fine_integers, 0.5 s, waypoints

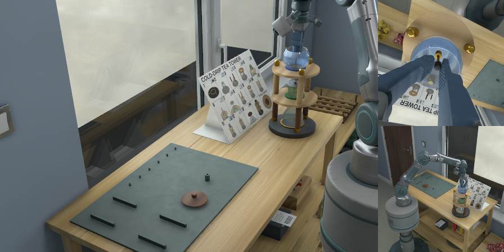R 479 -417 338, 4 0 -100, -13 99 -1, 15. Base. Camera -195 1255 946, 52 -72 -46, -82 -57 -4
47929,-41734,33831,-2095,30980,-59,1543,0,0,0

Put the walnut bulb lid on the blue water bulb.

47833,-41375,36539,-2095,30969,-65,1542,9,-2,-1
